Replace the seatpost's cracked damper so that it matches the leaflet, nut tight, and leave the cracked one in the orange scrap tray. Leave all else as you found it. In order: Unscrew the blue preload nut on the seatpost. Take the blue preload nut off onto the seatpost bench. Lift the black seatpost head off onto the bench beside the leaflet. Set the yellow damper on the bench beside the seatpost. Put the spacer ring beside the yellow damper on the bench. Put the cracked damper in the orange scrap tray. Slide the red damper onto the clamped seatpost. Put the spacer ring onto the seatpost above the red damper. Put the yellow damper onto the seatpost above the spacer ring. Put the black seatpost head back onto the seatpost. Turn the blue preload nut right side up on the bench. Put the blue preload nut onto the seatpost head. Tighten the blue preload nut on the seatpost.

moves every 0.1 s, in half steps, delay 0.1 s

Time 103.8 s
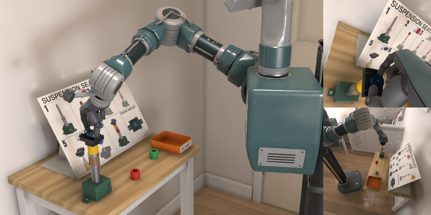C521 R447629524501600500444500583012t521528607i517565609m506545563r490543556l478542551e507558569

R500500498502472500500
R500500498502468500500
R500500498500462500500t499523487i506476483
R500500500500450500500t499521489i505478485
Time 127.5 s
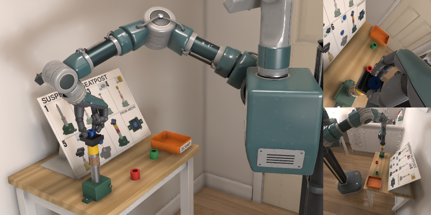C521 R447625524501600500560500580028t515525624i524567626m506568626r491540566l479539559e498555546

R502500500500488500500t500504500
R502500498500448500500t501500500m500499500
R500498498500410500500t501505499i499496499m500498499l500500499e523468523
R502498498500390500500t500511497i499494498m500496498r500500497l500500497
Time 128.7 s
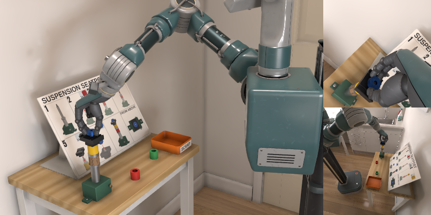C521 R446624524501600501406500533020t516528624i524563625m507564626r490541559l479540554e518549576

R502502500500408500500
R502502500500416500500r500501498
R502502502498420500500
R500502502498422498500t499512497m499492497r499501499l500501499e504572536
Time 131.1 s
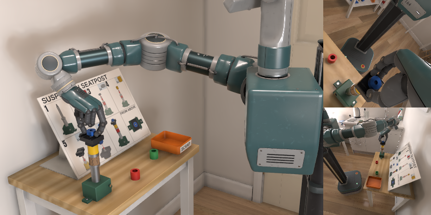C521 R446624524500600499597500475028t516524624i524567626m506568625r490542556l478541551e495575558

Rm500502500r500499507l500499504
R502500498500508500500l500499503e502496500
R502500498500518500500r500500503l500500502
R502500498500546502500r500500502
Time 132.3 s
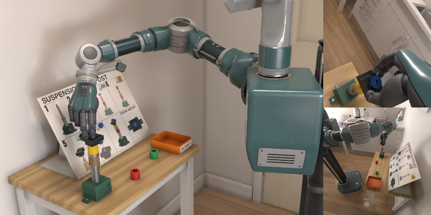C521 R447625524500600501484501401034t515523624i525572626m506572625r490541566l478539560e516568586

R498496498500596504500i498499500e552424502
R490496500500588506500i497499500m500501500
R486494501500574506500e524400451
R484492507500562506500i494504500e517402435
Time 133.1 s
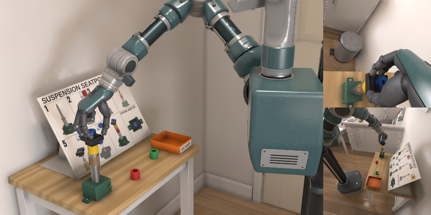C521 R450626521502600499407502463031t515523624i527563624m506574626r490541566l478539560e529538575

R487498511500566502500i497506501e490472453
R500496496502568502500i502499500e482488465
R504494490502584502500i503497500e465512478
R502498494502602502500m500501500e445536485
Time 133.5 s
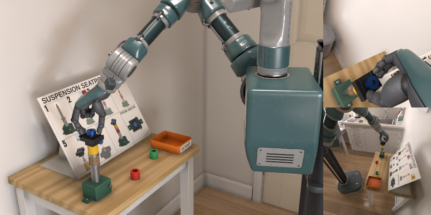C521 R446625525501600500401501513034t515523624i522573626m506571626r490541566l478539560e527533567

R500500498500612502500e427556483
R500502498500614500500e421564476
R502500498500614500500
R504500496500612500500
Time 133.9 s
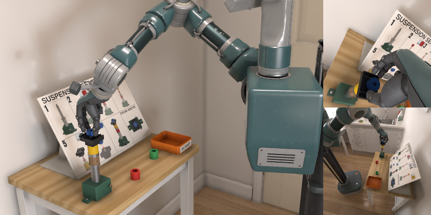C521 R446624524500600500441500581034t515523624i524572626m506572626r490541566l478539560e514542563

R504500494500612500500e443544443
R504502496498612498500
R502502500498612498500
R502498498500606500500t500502500i500496500m500496500e468534456
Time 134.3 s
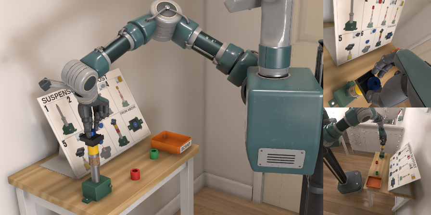C521 R446625524501600499519500598034t515522624i524572626m506572626r490541566l478539560e502551552

R502500496500578502500t500504500i500494500m500494500
R502500496500544502500t500504500i500494500m500494500
R502498498500510500500t500504500i500495499m500494499
R502498498500484498500t500504500
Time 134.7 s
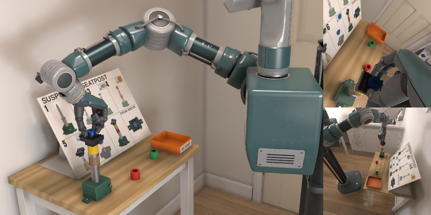C521 R446625524500600499563500578025t515526624i524566626m506566626r490541566l478539560e498556546

R502500498500444500500t500502499m500498499e514478509
R502498498500408500500t500507498i499496499m500497498r500500498l501500499
R502498498502390500500t500512497i499494499m500494498r500500497l501500497
R502498498502388500500t500513497i499493499e538470552
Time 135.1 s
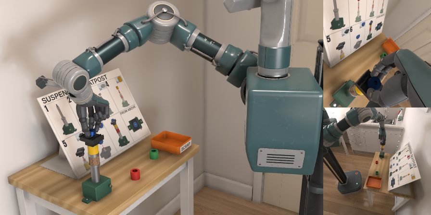C521 R447625524501600499520500598022t516527624i523563625m506564625r490541565l479539559e500552549

R502498498500388498500t500513496m500494498r500500497l501500497
R502498498500388498500t500514496r500500497e549486574
R502500498500388500500i499493498l500500498
R502500498500388500500r500500497l500500498e556512591
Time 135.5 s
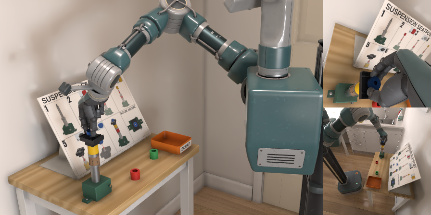C521 R446624524501600500441500581020t516528624i524563626m507564625r490540561l479540555e509547562

R502500498500388500500
R504500498500390500500t499513497r500501497l500501498e556536589
R504502500500398500500
R502502500500408500500
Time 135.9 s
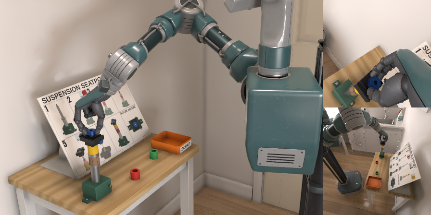C521 R447624524500600501401500512020t516528624i524563626m507564625r490541558l479540553e521551581

R502502500500416498500r500501498l500501498
R502502500500420498500
R500504500498422498500e503568532
R500504500498422498500m499493498r499501499e489596530
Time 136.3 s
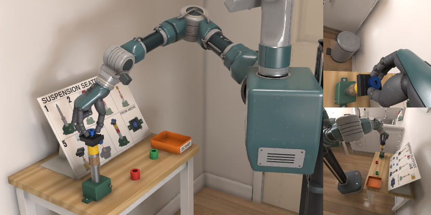C521 R447624524499600502413500451020t516528624i524563626m507564625r490542556l478541551e527560591

R500504500498418498500
R500504500500414498500
R500504500500406496500
R500506500500398496500
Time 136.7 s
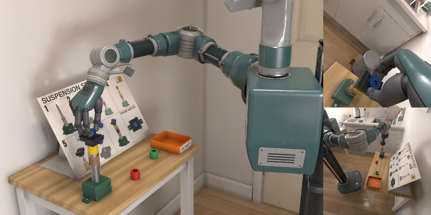C521 R447624524498600501457500410020t516528624i524563626m506564625r490543556l478541551e523576594

R500506500500392496500
R502504498500390496500e423522428
R502504498500388496500
R502504498500388496500e426500406
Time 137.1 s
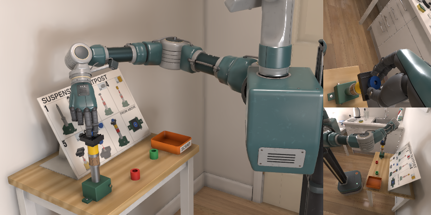C521 R447624524498600500534500406020t516528624i524563626m506564625r490543556l478541551e509583583

R502502498502400496500
R502502496502416498500
R502502496502424498500t498511497m500495499e469474434
R502502498502440498500t499505499i500497499m500498499e477452443
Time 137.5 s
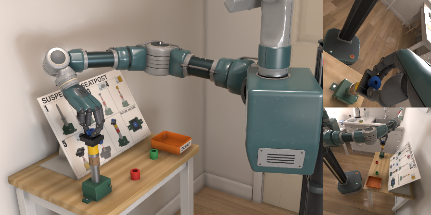C521 R447624524499600499586500449020t516528624i524563625m506563625r490543556l478541551e498583567

R502500498502458498500t501500500i500501500m500501500e488452455
R502500498502478498500t500499500
R502500498502492498500t500498500i500502500m500502500
Rt499498500i500502500m500502500
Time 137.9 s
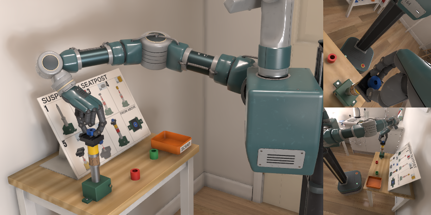C521 R446624524500600500597500474023t516527624i524565626m506565625r490543556l478541551e495574558

R502500498500500500500t500496500i500504500m500504500
Rt499496500i500506500m500506500r500500503l500500503
Rm500504500r500499504l500499503
Rr500498507l501498506
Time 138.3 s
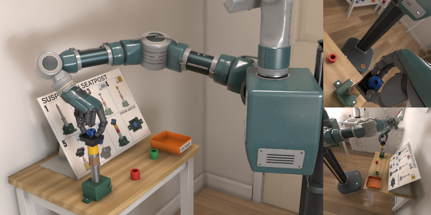C521 R446624524500600499597500475032t516523624i524570626m506570625r490542558l478541552e495574558

R502498498500506500500m501500500r500499504l500499504
R502498498500516500500r500500504e502498504
R502500498500540500500r500500502l500500502
R502500498500576502500r500500502e524496551
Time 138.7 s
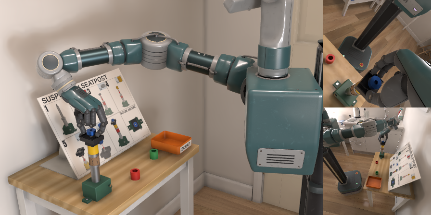C521 R446624524500600500592500461034t515522624i524572626m507571625r490541564l478540557e496574560

R502502498500602502500r500500502
R504500500500610502500l501500501e556492587
R504500498498612502500r500499501e562502589
R502500496498612502500
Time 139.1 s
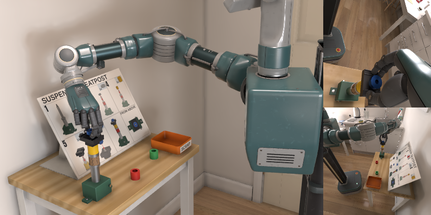C521 R447624525500600501548501412034t515522624i524571626m507571625r490541566l478540559e504573573

R500500496498612502500l500499501
R500500498498612502500e574466555
R502496498498608504500
R500496498500596504500i498498499e553436514
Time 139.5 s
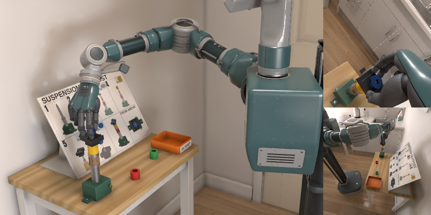C521 R447625524501600500469501405035t515522624i526573626m507571625r490540566l478539560e519569588

R492494500500586504500i497498499
R488494503500580504500i496499499e528408467
R484492505500576506500i494500500
R481490511502574506500i494502501
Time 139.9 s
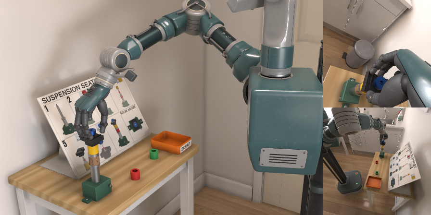C521 R450625522502600500421502439033t515522624i528568624m507572626r490540566l478539560e527554587

R479488515502572506500i493505501
R477490521504572504500i493508501
R496500504502568500500i500502500e491458440
R502496496502568502500i502500500e484488465
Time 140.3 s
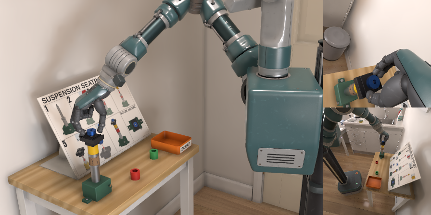C521 R446625525501600500401501486035t515522624i521572625m507571625r490540566l478539560e529534571

R504494494502582502500i503499500e467510480
R502498496502600502500e445534485
R498500496500610502500e429552483
R500502496500614500500e421566476
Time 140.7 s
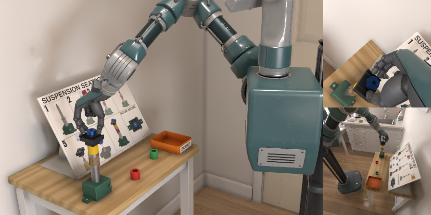C521 R446624524500600500412500548034t515522624i524571625m507571625r490540566l478539560e522535566

R502502496500614500500
R504502498500612500500
R504498496500612500500e442542445
R504500496498614500500
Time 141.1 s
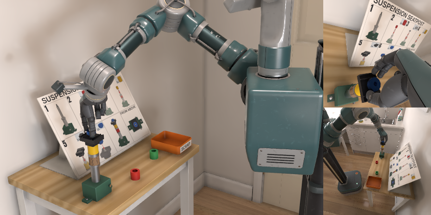C521 R446624524500600500476500597034t515522624i524571625m507571625r490540566l478539560e508545556

R502502498498612500500
R502500498500608500500t500502500i500498500m500497500e466534452
R502500496500580500500t500505500i500495500m500495500
R502498496500546500500i500495500m500495500
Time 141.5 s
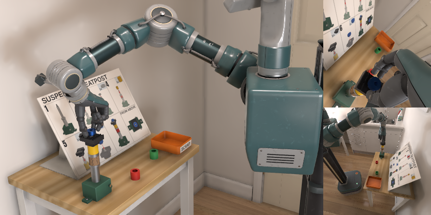C521 R446624524500600500553500585032t515523624i524570625m507570625r490540566l478539560e499554547

R504500498500514500500t500504500i500495500m500494500
R502500500500488500500t500504500i500496500
R502500498500448500500t500501500i500499500m500499500
R502498498500414500500t500507498i499498499m500498498r500500499l501501499e523468521
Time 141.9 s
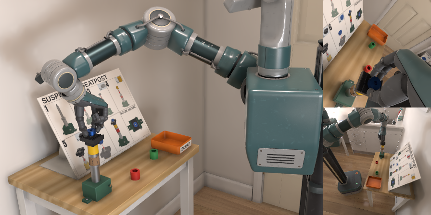C521 R446624524501600500556500583023t516526625i524564626m507565626r490540566l478539560e498555546

R502498498500396500500t500513496i499495498m499495497r500500497l501501497
R502498498502392500500t500514496i499494498m499494497
R502498498502392498500m500494498r500500497l501500497e539476558
R502498498500392498500m500494498r500500497
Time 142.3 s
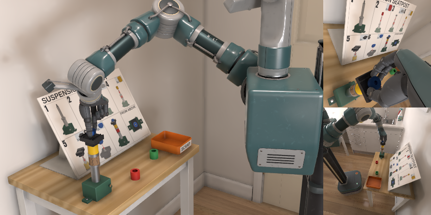C521 R446625524500600500483500599020t516528624i524563625m506564625r490540563l479540557e504549553

R502498500500392500500i499494499l501500498e548494578
R502498500500392500500r500500497l500500498
R502498498500392500500
R502500498500394500500t498513496i499494498r500501497l500500498e556532589
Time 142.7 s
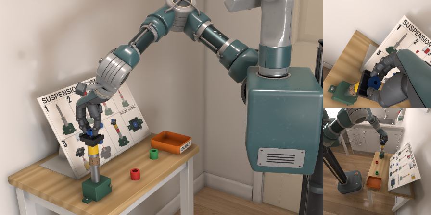C521 R446624524501600501418500557020t517528624i524563625m506564625r490540560l479540554e514547569

R502500500500398500500
R502500500500402500500r500501498l500501498
R502502500498410500500e534544554
R500502500498418500500
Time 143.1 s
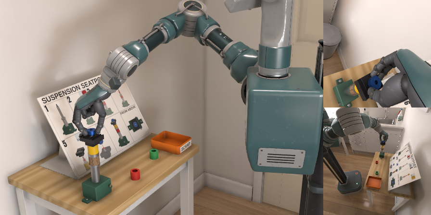C521 R447624524500600501401500486020t515529624i524564625m506564625r490541557l478540552e524555586

R500502500500422500500t500512497m500493498r500501499l500501499
R500502500500422500500e495584532
R500502500500420498500e481604525
R500504502498416496500r499502499
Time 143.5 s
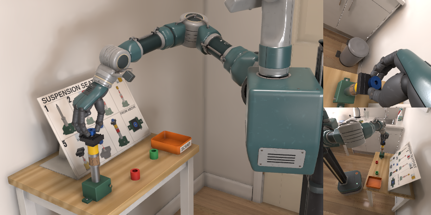C521 R447624524499600501425500434020t515529624i524563625m506564625r490542556l478541551e526566593

R500504500498410498500
R500504498500404498500
R500504498500398498500
R500504498500394496500e431524439
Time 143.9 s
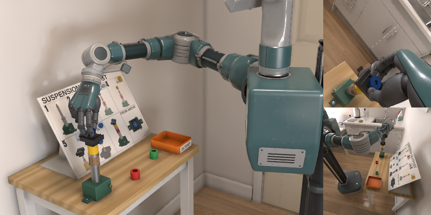C521 R447624524499600501483500401020t515529624i524563625m506564625r490543556l478541551e519580591

R500504498500392496500
R502502496502398496500e430506419
R502502496500424498500
R502502496500456498500
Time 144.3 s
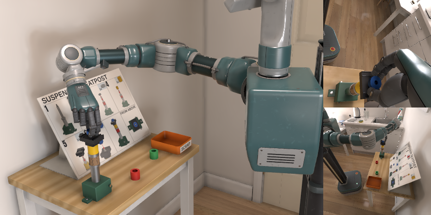C521 R446624524499600499559500419020t516528624i524563625m506564625r489543556l478541551e502583575

R502498498502480498500
R502496498
R502496496
R502496496
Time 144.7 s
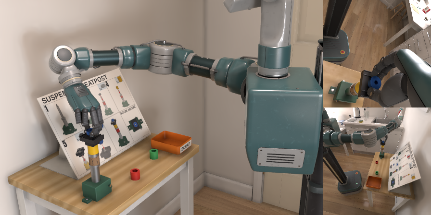C521 R446623524499600500566500425020t515528624i524563625m506564625r489543556l478541551e501583572

hold
hold
hold
hold
R500476498
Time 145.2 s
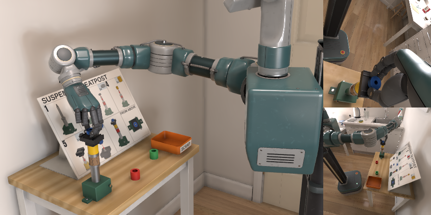C521 R447623524500600500566500425020t515528624i524563625m506564625r489543556l478541551e501583572

R498456500500502500500e496476490
R494458504500510500500
R490478508500520500500
R488490509500528500500
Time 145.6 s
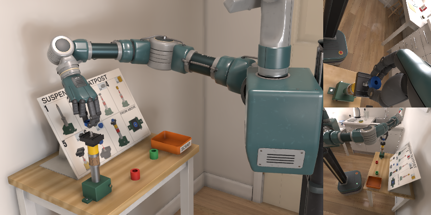C521 R445616525500600500562500421020t515528624i524563625m506564625r489543556l478541551e501580571

R490496508500534500500
R490500506500536502500
R490502506500536502500
R490504508500536500500e517496521
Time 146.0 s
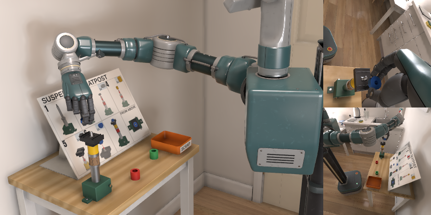C521 R442616527500600500541500409020t515528624i524563625m506564625r489543556l478541551e503580575

R490504508500536500500
R492504506500538502500
R492504506500538502500
R490506508500536502500
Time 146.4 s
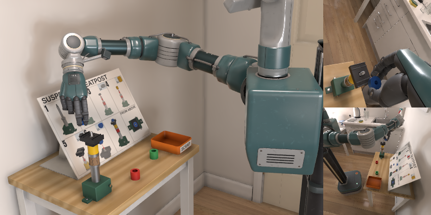C521 R440617529500600500511500401020t515528624i524563625m506564625r489543556l478541551e508579581

R490506508500536500500
R492506506500536500500
R492506506500536502500
R492508504500536502500e521494519
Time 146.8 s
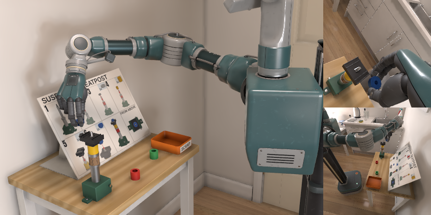C521 R437618531500600500487500401020t515528624i524563625m506564625r489543556l478541551e511580585

R492508506500536502500e519492517
R492508504500536500500e519494515
R494510506500536500500
R494510504500536502500
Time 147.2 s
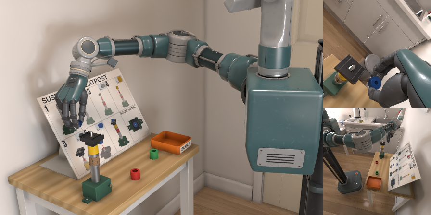C521 R435620532500600500461500408020t515528624i524563625m506564625r489543556l478541551e516578588

R494514504500534502500
R490528508500522500500
R485548511502510500500
R486576507e490530498
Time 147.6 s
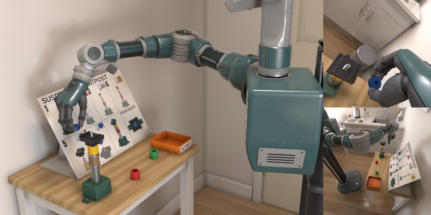C521 R433625534500600500443500418020t515528624i524563625m506564625r489543556l478541551e518578591

R492596504e494536500
R500606500e492548500
R504608498e494554500
R504606498e492552496
